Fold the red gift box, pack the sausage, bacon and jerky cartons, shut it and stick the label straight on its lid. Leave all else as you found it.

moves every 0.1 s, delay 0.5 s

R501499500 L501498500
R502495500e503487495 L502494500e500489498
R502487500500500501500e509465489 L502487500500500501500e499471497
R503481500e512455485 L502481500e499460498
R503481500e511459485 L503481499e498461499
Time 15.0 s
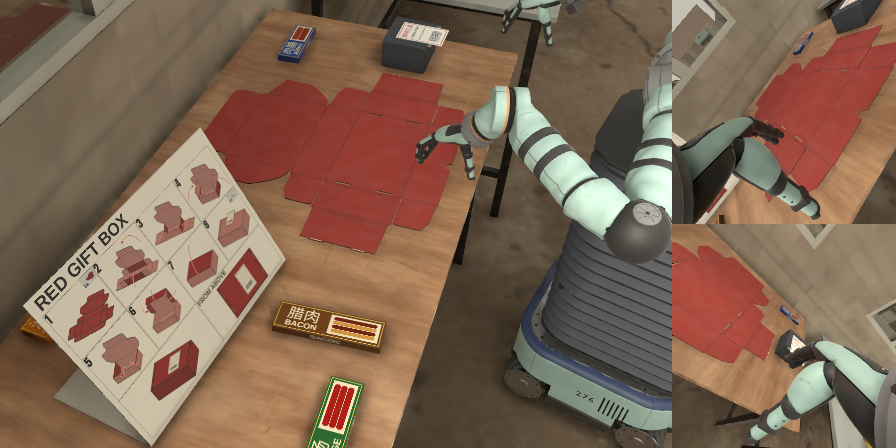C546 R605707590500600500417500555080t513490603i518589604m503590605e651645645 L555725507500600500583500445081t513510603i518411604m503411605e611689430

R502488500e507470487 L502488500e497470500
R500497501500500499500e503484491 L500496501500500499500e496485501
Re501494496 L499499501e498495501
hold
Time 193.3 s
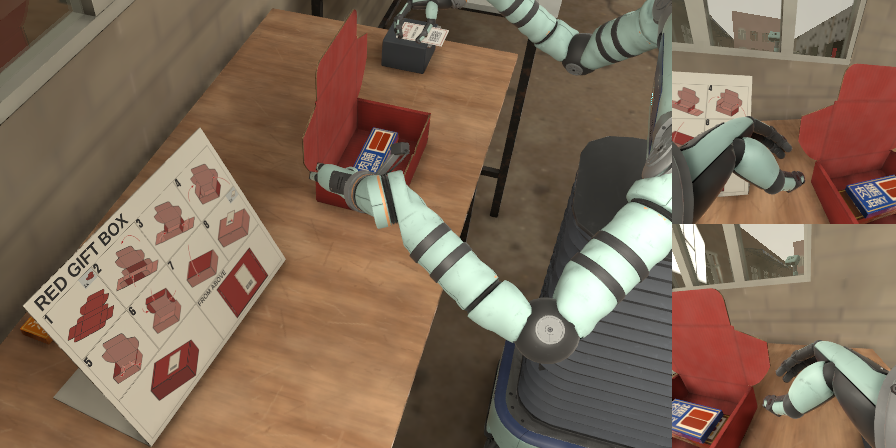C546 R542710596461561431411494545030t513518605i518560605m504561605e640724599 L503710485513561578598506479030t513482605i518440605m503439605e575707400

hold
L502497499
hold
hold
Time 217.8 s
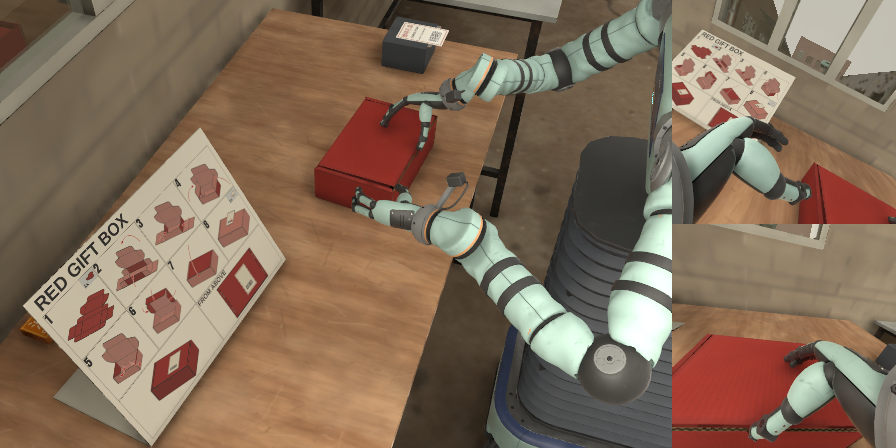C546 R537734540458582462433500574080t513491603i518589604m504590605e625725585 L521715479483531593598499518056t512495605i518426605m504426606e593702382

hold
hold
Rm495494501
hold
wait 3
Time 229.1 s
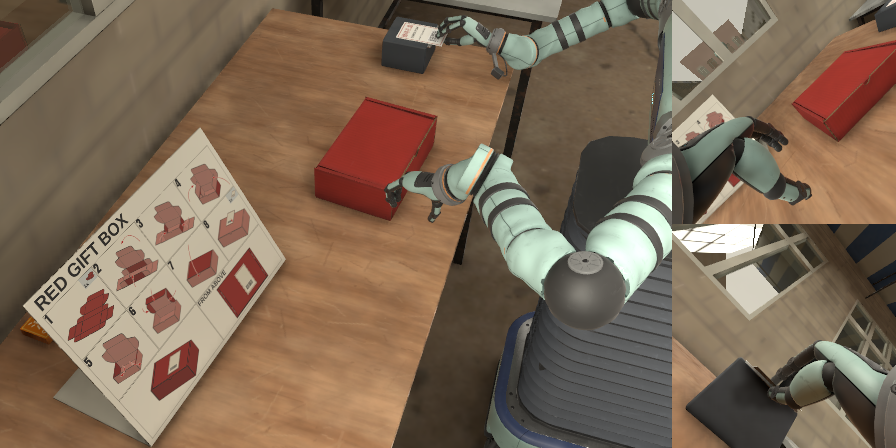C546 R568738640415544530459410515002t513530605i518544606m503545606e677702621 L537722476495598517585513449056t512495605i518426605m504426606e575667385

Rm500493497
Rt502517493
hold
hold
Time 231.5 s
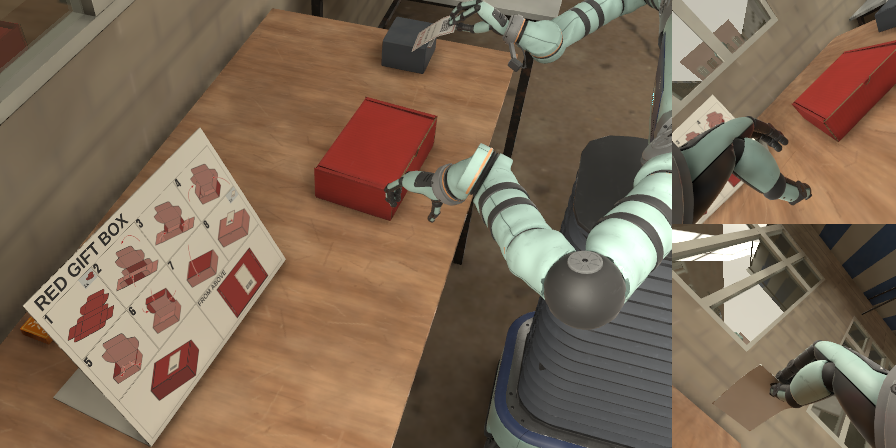C546 R567709604414542531461409514000t513533604i518540605m504542605e679695624 L537722476495598517585513449056t512495605i518426605m504426606e575666385

R490494451500499501500e465528470
R490495454500499501500e468523470
R495497472500499501500e481512481
R500498491e494503495
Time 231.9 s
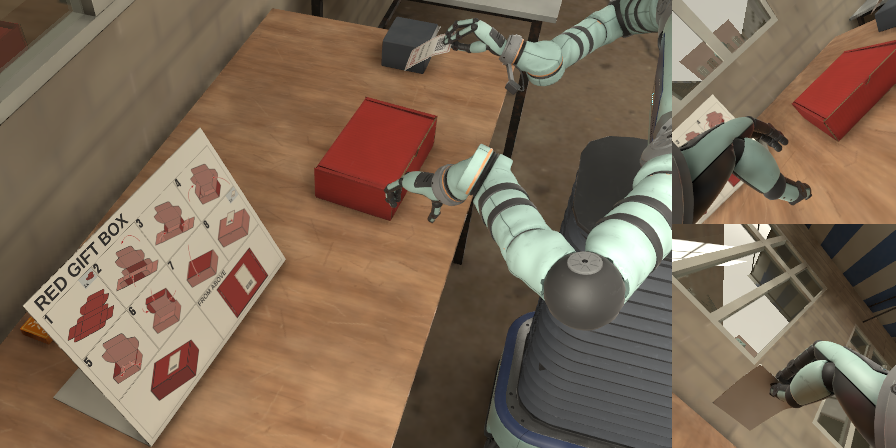C546 R562707582413539531463408513000t513533604i518540605m504542605e666711617 L536722476495598517585513449056t512495605i518426605m504426606e575667385

Re499500501
R501498502
R500498500 L500498502500501500500t500497500i500502500m500503500
R495500495 L494494511499507502500t500495500i500504500m500505500
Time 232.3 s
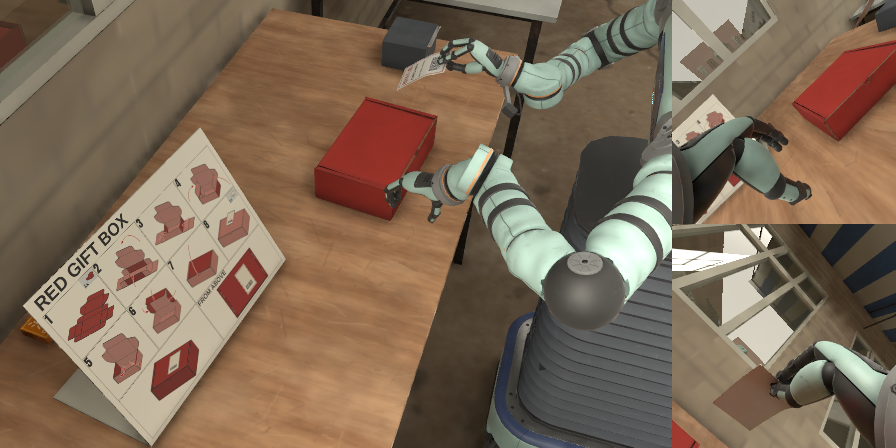C546 R557705562413538531464407513000t513533604i518540605m504542605e651724604 L536722476495598517585513449056t512495605i518426605m504426606e575667385

R490501489500501501500 L488490522497514504500i500504500m500505500e484501514
R487502487500502501500 L486488527496517504500t500496500i500505500m500505500
R486502487500502500500 L485487527497518504500t500496500i500505500m500504500
R487501487500502500500 L485487527497518505500i500502500m500502500
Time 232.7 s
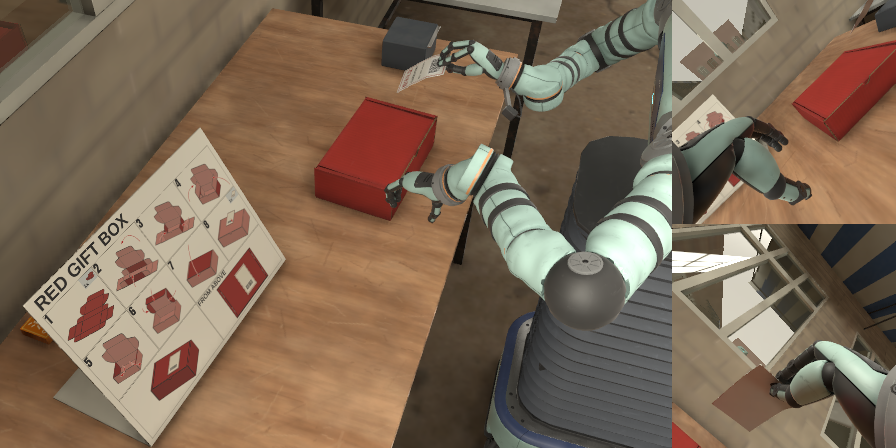C546 R557705561412538530465407512000t513533604i518540605m504542605e649725603 L536722476495598517585513449056t512495605i518426605m504426606e575667385

R488501487500502501500 L486487526497517505500t501486498i499508499m500505499
R489501487 L487488526497517504500t500499500i500502500m500501500
R488501487500501500500 L486488527497518504500t500501500
R487501487500502500500e484500485 L486488527498518505500i500497500
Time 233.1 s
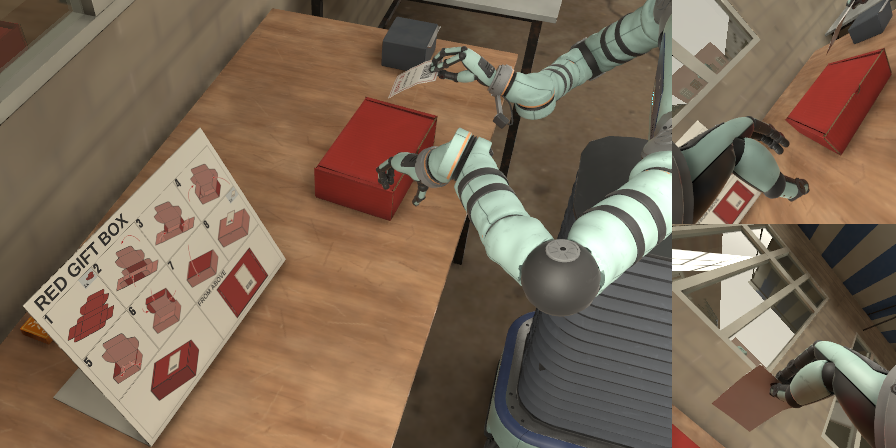C546 R551706556413537532466407513000t513533604i518540605m504542605e645727598 L531718485493599514572514432046t513490605i518432605m504432606e570667391

R487501487500502501500e484500485 L486487527498517505500
R488501487499502501500e485500484 L486487526497517505500i500499500
R488502487t503518492i498488494m500495497 L486488526497517505500
R488501487500501500500 L486488527497517505500
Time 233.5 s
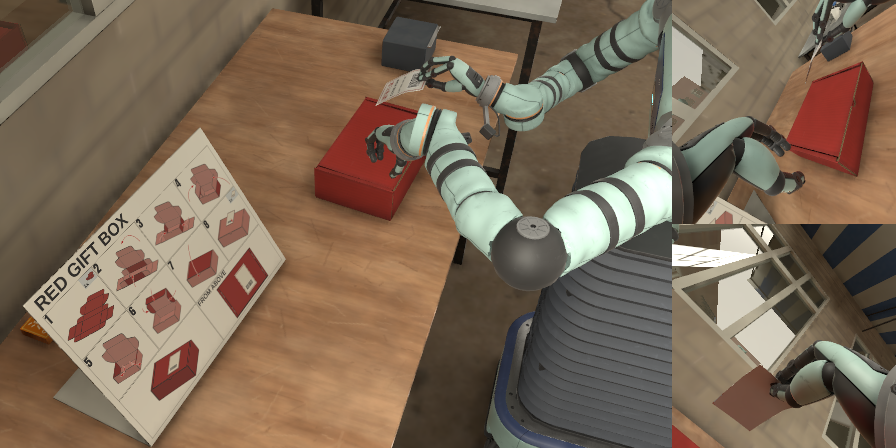C546 R545707550413536534467407514000t513533604i518540605m504542605e638729590 L524714497491599511550514415035t513483604i518437605m504436605e562667400

R488501487500502501500 L486489527497518505500
R489503489500502501500 L486493526497518505500
R490506492i496489495 L485499526497517505500
R492510495500501500500 L485505526497517505500
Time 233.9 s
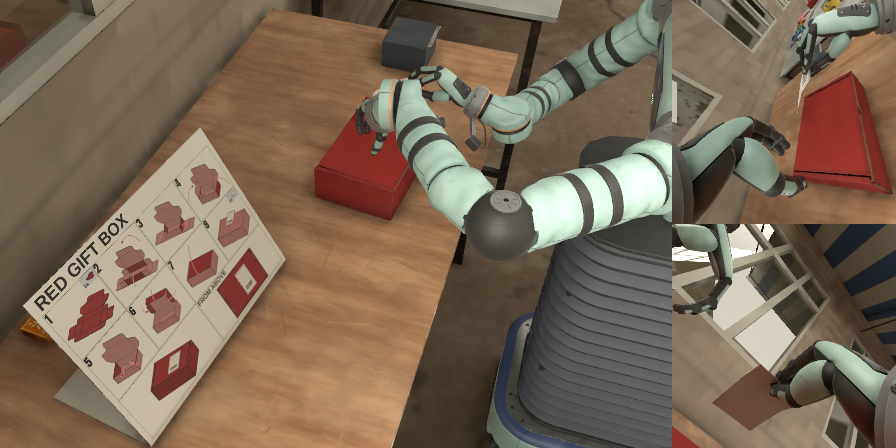C546 R539708545414536537468407515000t513533604i518540605m504542605e631730583 L517709509487599510524513404039t513487604i518434605m504435606e556667412

R493512498500502500500 L485507526497517505500
R494512499500502501500 L485509526497517505500
R495511499 L487508524497516505500
R497506499499501500500i497487494 L494505515498509504500
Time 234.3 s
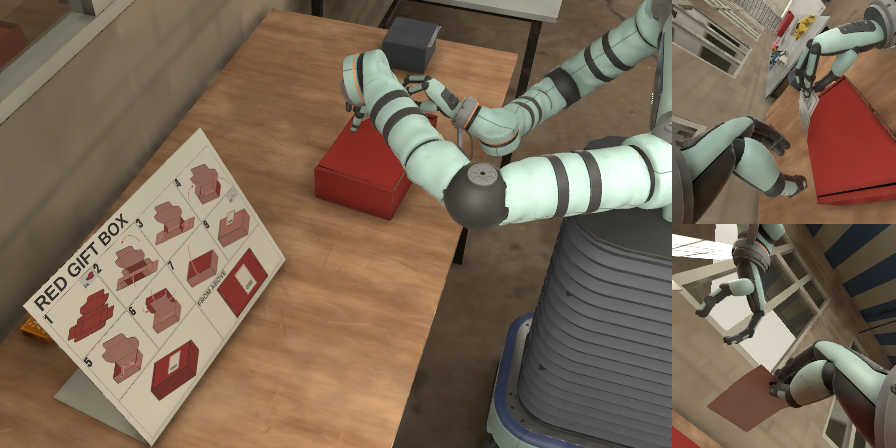C546 R533710540415535540469406516000t513534604i520540605m503543605e626730576 L510706520483598510497509400039t513487604i518434605m504435606e551669428

hold
hold
Rt503517493i499485493
R501499500
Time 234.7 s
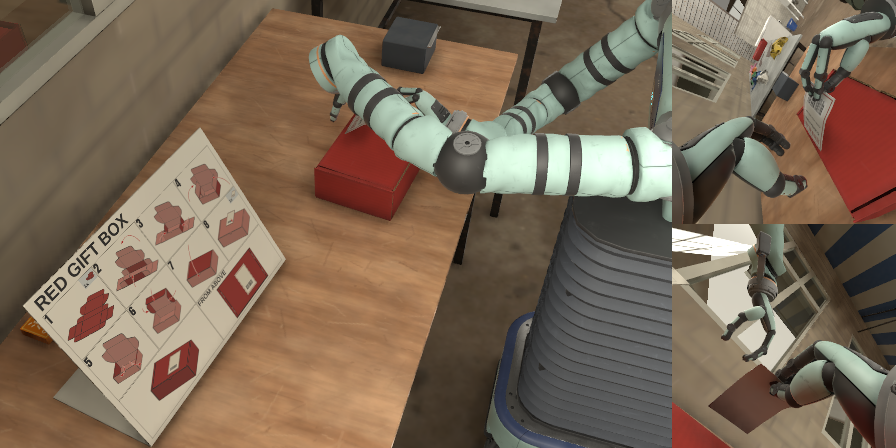C546 R529716538416534542471406517000t513534604i519541605m503543605e625730571 L503710532480597511470504405039t513487604i518434605m504435606e550672449

L501499500
R501499501 L501499500
R502499501
R502499501
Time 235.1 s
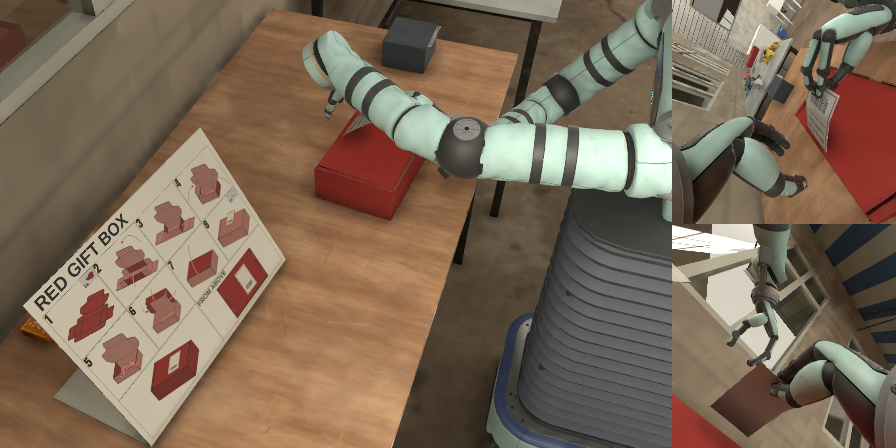C546 R529717538416534542471406518000t512534603i516542605m503543605e624730570 L502711535479597511465503406039t513487604i518434605m504435606e551672457

hold
hold
R500501501499500501500
R499503502497500502500
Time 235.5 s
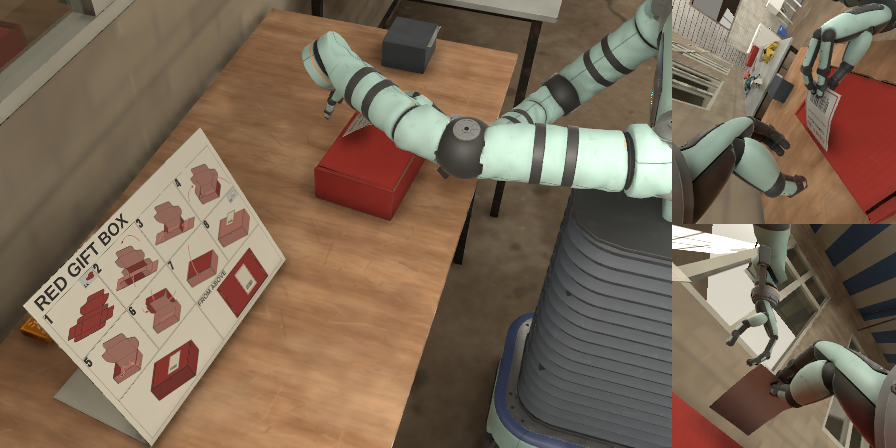C546 R529717539416534542470406518000t513534604i518541605m503543605e624730570 L502711535478597510465502406039t513487604i518434605m504435606e551672457

hold
R501500500 L503499500
R503506499498500497500 L507502502500501500500
R505512498497500493500e503502499 L511506505
R508514497496500490500 L512507506
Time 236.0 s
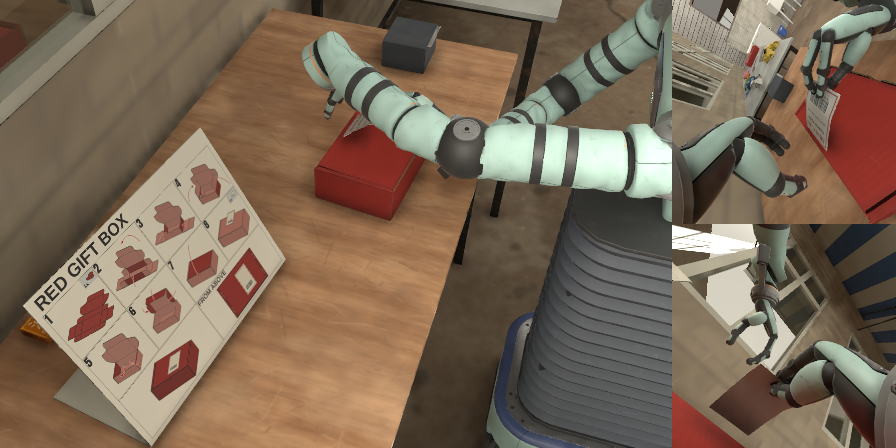C546 R529718539416534542471406518000t513534604i518541605m503543605e625731570 L502711535478597510465502406039t513487604i518434605m504435606e551672457

R509514497495500488500 L512508506
R509512496494500487500 L513508506
R508510497494500487500 L512507505
R505505499496500492500 L508504503
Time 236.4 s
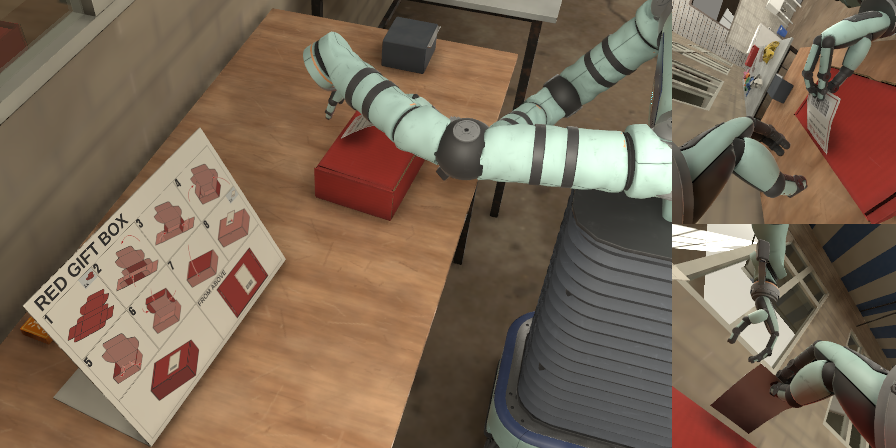C546 R529720539416536541470407521000t513534604i518541605m503543605e626731569 L503712535478597511465502406039t513487604i518434605m504435606e551673457

R502500499
hold
R501498500500500500500
L503500501
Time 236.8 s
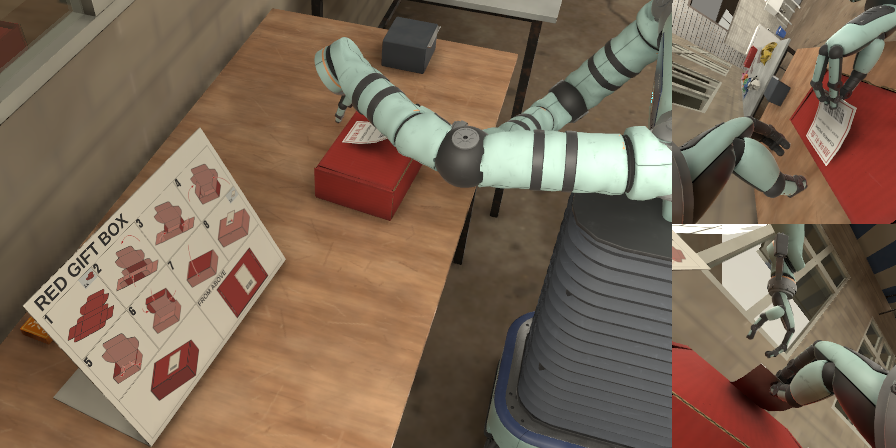C546 R532727537424553537455415528000t513534604i518541605m503543605e629734567 L508716538478597511465502407039t513487604i518434605m504435606e551676455

R501499500 L512510507
L521522513
R500500500 L523529510
L519530503e502515496
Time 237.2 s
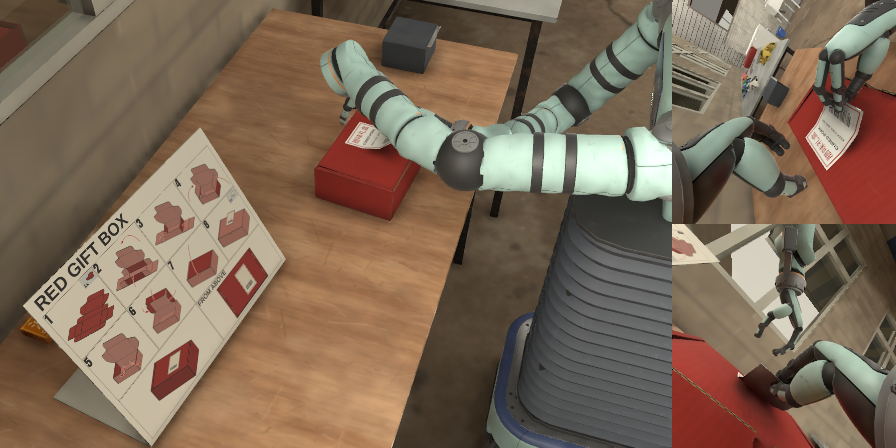C546 R533729537428560535449420531000t513534604i518541605m503543605e630735566 L509718539479597511464502407039t513487604i518434605m504435606e551676455

L511524499
R500499500 L504516499
L502509500
R500500501 L501506499
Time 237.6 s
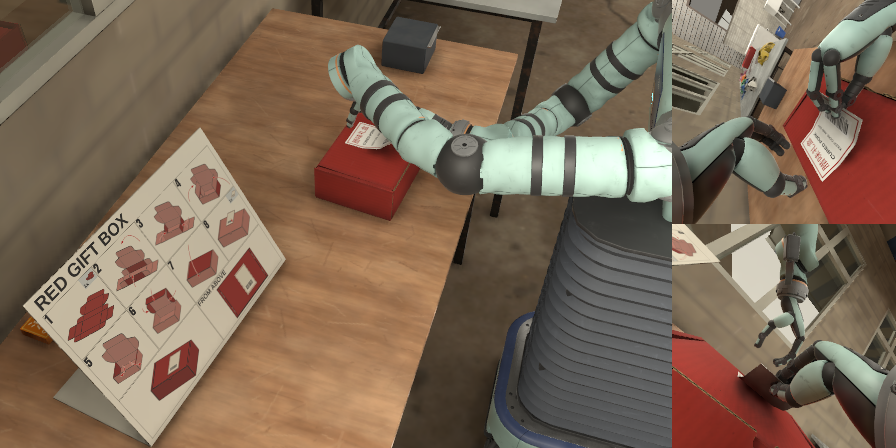C546 R533730537428560535449420531000t513534604i518541605m503543605e630735566 L514723542479597510464502407039t513487604i518434605m504435606e552680455

L501505499
hold
R500499500
hold
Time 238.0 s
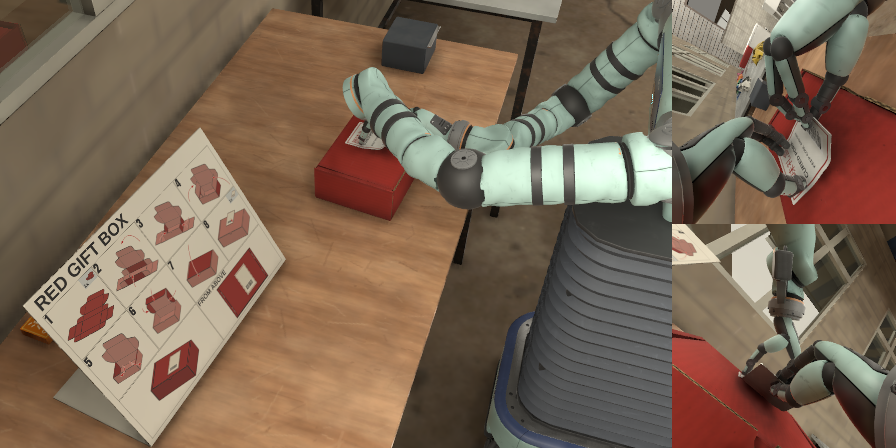C546 R533730537428560535449420531000t513534604i518541605m503543605e630735566 L519734542478597511464502407039t513487604i518434605m504435606e553685454

hold
Lt502501501
hold
hold
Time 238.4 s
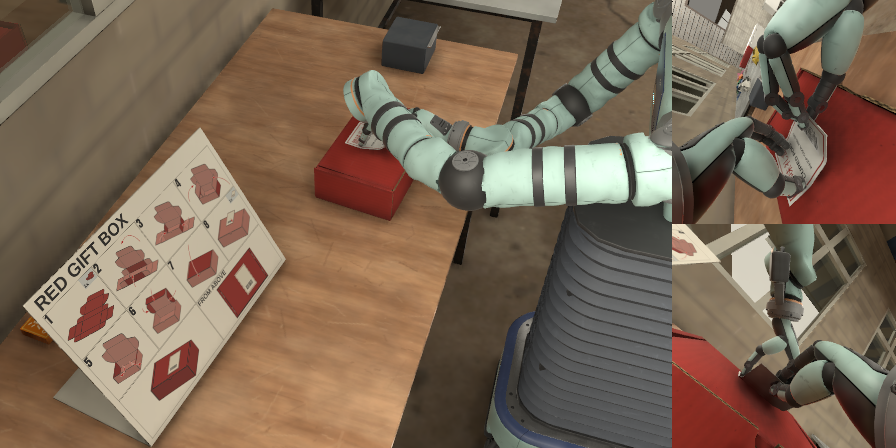C546 R533730537428560535449420531000t513534604i518541605m503543605e630735566 L519735542478597511465503407039t512486604i517434605m504435606e553686454

Li501500500
Lt503501500
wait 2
Rt502509497i499493497m500498499 Li501500501
Rt501500500i500499500m500499500
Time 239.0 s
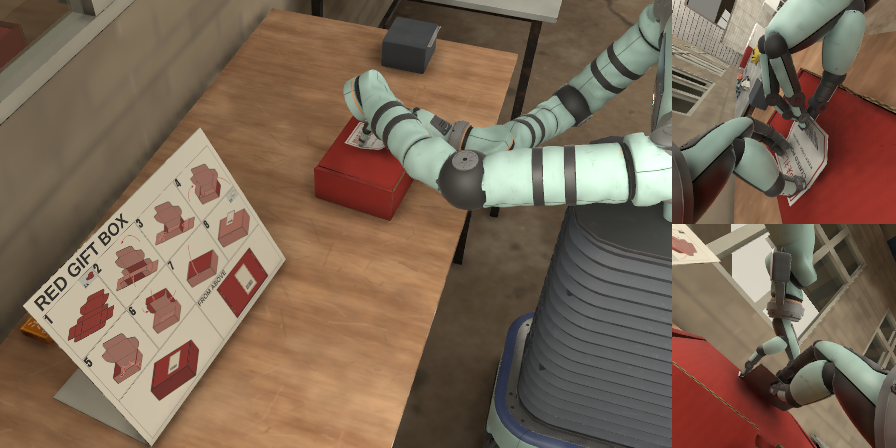C546 R533730537428560535449420531000t513534604i518541605m503543605e630735566 L519735542478597511465502406039t512487605i517435605m504435606e553685454

Rt500499500i500501500m500501500
Rt500498500i500501501m500502500
Rt500498500i500502501m500503500
Rt500497500i500503500m500503500 Lt503501501
Rt500490500i500511500m500509500
Rt500487500i500514501m500509500 Li501499500
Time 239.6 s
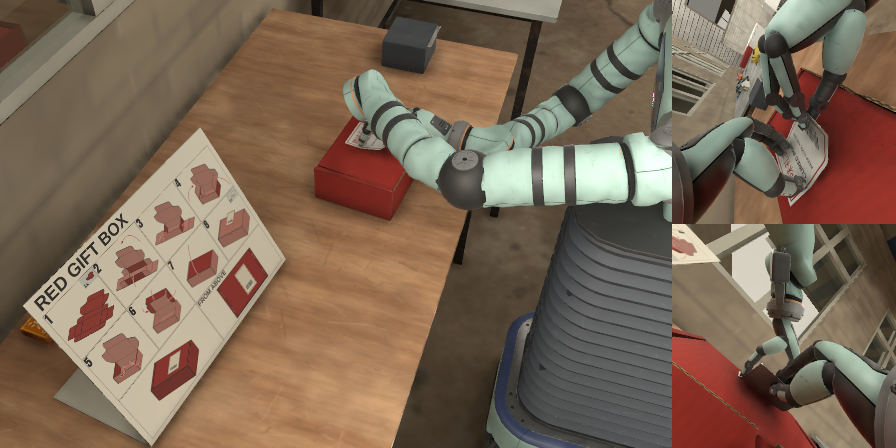C546 R533730537428560535449420531000t513533604i518541605m503543605e630735566 L519735543478597511465503407039t512487604i518435605m504435606e553685454

Rt500488500i500510500m500508500
Rt501491500
Lt504501500
hold
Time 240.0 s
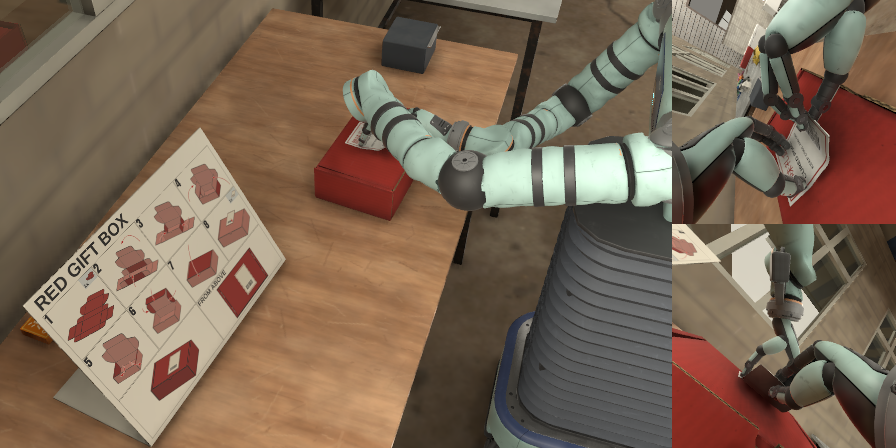C546 R533730537428560535449420531001t513531604i518543606m503546605e630735566 L519735543479597511464503407039t512487604i518435606m504435606e553686454

R500498499t501499500
Rt501500500
R502499499t501502500 Li500499500
R505500498t500504501
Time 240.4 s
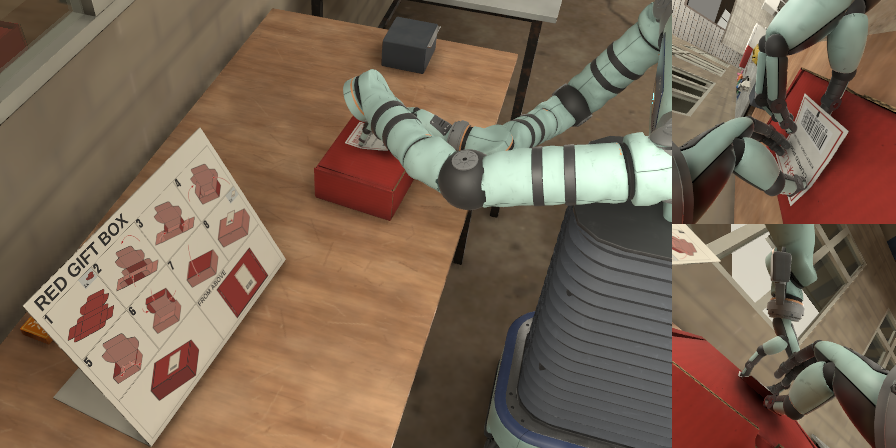C546 R533730537428560535449420531024t512518604i518555606m503555605e630735566 L519735543478597511465502407039t512487605i518435606m504435606e553685454

R509500497t500506501
R512499495t500506500e505502500
R514499494 Lt504501500
R515499494
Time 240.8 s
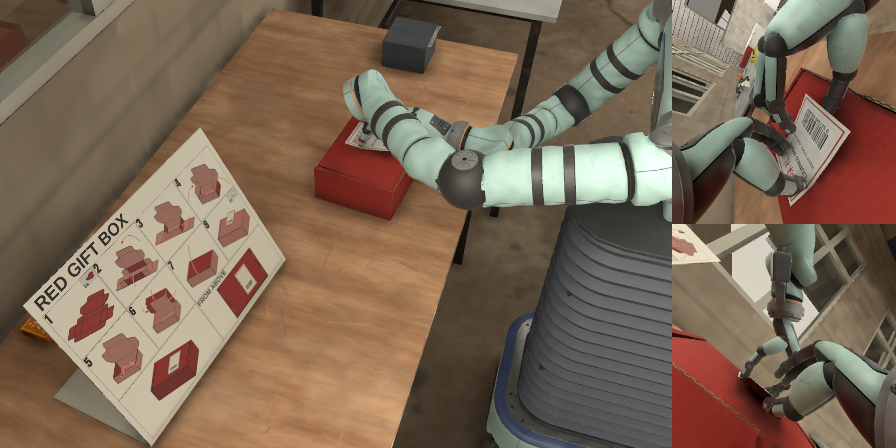C546 R533730537428560535449420531027t513516604i518555606m503556605e630735566 L519735543478597511464502407039t513487605i518435605m504435606e553685454

R517499493
R519499492
R515499493
R507499497 Lt504502500
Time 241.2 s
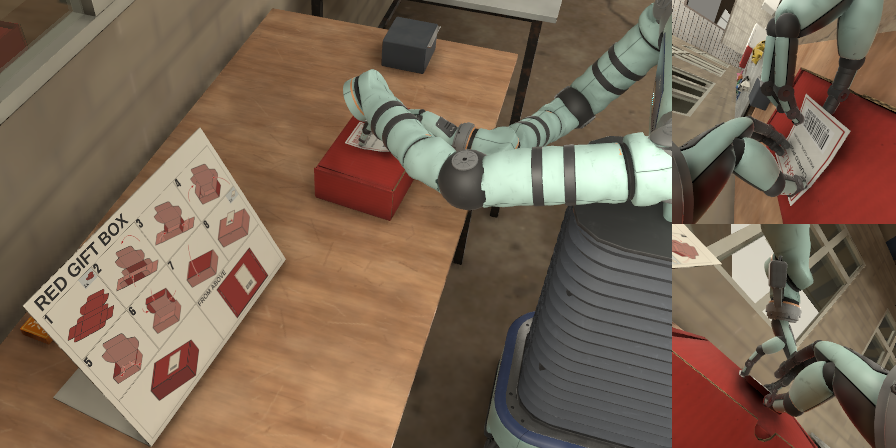C546 R536730535428560535449420531022t513521605i518555606m503556605e632736566 L519735542478597511464502407039t513486605i518435605m504435606e553685454

hold
hold
hold
R500496514499496495500e499497518
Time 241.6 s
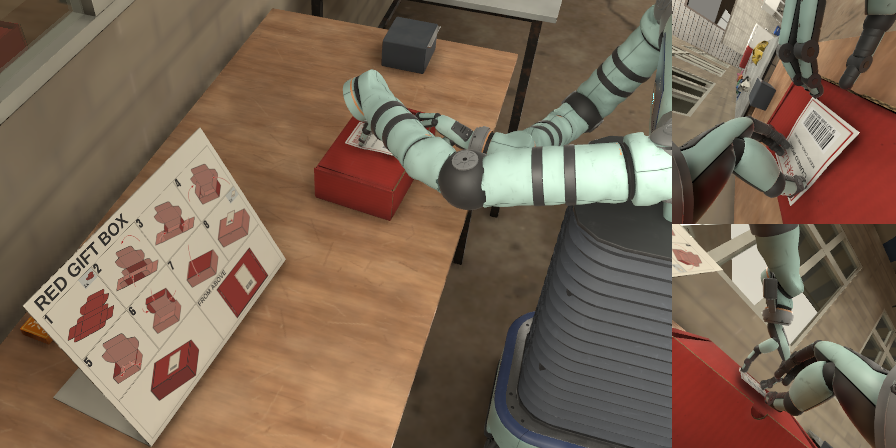C546 R544730532428560535449420531020t513523604i518555606m503556605e637738564 L519735542478597511464503407039t513487604i518434605m504435606e553685454

R500492528497492490500e502494533
R500491533496491488500e504492536
R499492532497490488500
R494496530497490489500 Lt504501501
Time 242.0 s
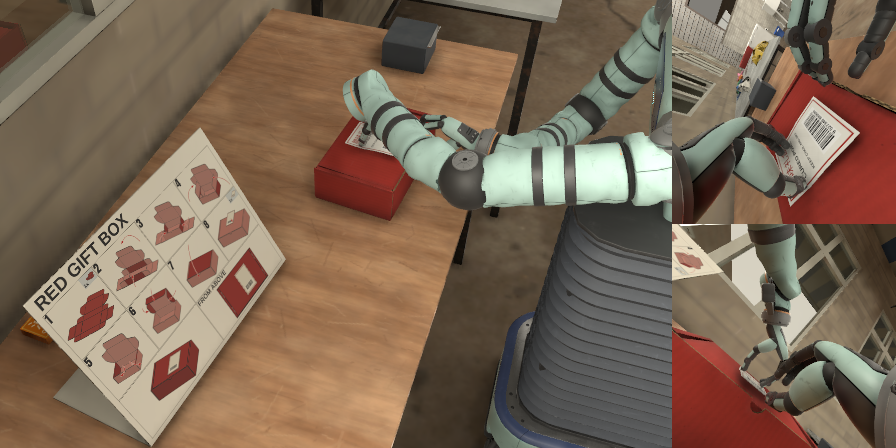C546 R545730531428560535449420531020t513523604i518555606m503556605e638739564 L519735543478597511464503407040t513487604i518435605m504435606e553685454

R488500530497490489500
R483505529497490488500
R482509526497491489500e491477531
R489510516498495493500e495485520
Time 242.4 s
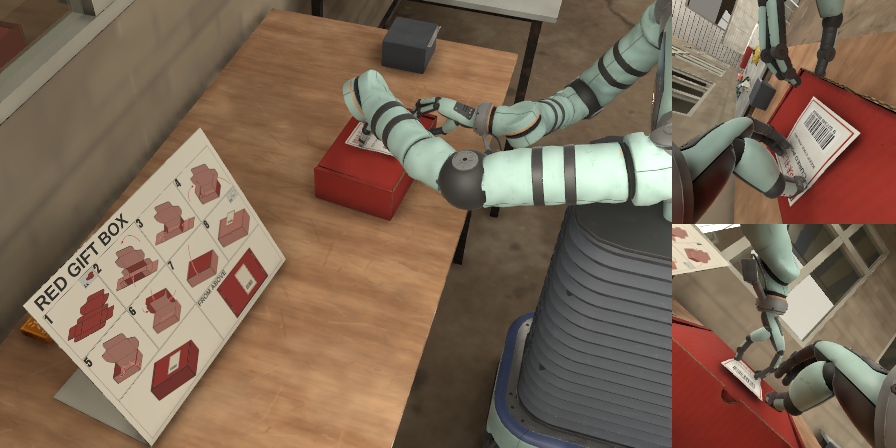C546 R546728542434571525434430528020t513523604i518556606m503556605e639737575 L519735543478597511464503407040t513487604i518435605m504435606e553685454

R496510506
R500508500
R501505499
Rt499498501
